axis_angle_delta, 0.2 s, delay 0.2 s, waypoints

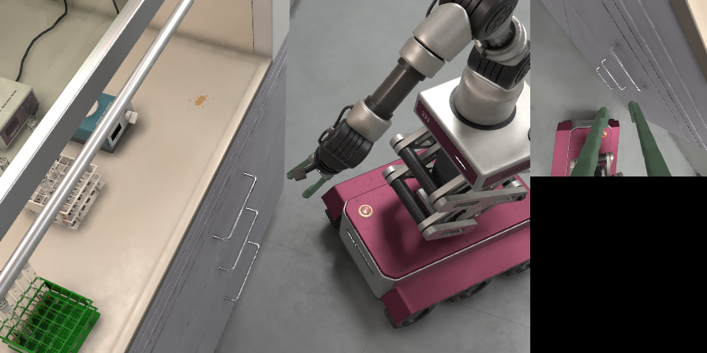R 576 42 479, 18 -35 -92, 29 -87 39, 39. Camera 953 710 1673, -22 -50 -84, -91 41 -1

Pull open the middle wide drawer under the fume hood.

position: 3.6 -1.6 -10.0; rotation: -0.72 -0.27 0.64 11.5; gripper: 3.2
